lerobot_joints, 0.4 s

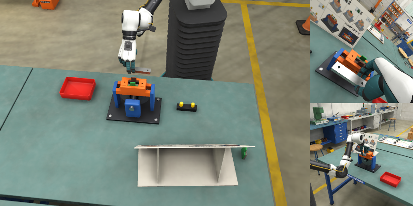R joints 42 43 97 33 -99 15, 535 -479 1058, 0 -1 -100, 96 -26 1, 19, tips 15 30 124, 24 64 125, 6 63 125, -10 41 57, -22 41 52. Torso joints 329. Base. Camera 1426 -526 1946, -60 11 -79, 17 99 0
{"j1.pos": 41.7, "j2.pos": 42.5, "j3.pos": 97.4, "j4.pos": 33.0, "j5.pos": -98.8, "j6.pos": 15.3, "grip.pos": 19, "thumb_x.pos": 15.3, "thumb_y.pos": 29.9, "thumb_z.pos": 124.1, "index_x.pos": 23.6, "index_y.pos": 63.7, "index_z.pos": 125.2, "middle_x.pos": 6.1, "middle_y.pos": 63.1, "middle_z.pos": 125.2, "ring_x.pos": -10.1, "ring_y.pos": 41.3, "ring_z.pos": 56.7, "little_x.pos": -21.7, "little_y.pos": 41.0, "little_z.pos": 51.5, "t1.pos": 329.1, "forward.pos": 0.0, "left.pos": 0.0, "turn_left.pos": 0.0}

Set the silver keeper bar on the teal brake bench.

{"j1.pos": 19.6, "j2.pos": 47.7, "j3.pos": 106.9, "j4.pos": 35.6, "j5.pos": -84.7, "j6.pos": 25.6, "grip.pos": 4, "thumb_x.pos": 18.2, "thumb_y.pos": 57.4, "thumb_z.pos": 113.4, "index_x.pos": 21.4, "index_y.pos": 51.5, "index_z.pos": 120.8, "middle_x.pos": 5.3, "middle_y.pos": 48.8, "middle_z.pos": 119.0, "ring_x.pos": -10.4, "ring_y.pos": 42.6, "ring_z.pos": 56.0, "little_x.pos": -21.4, "little_y.pos": 41.3, "little_z.pos": 50.7, "t1.pos": 329.1, "forward.pos": 0.0, "left.pos": 0.0, "turn_left.pos": 0.0}
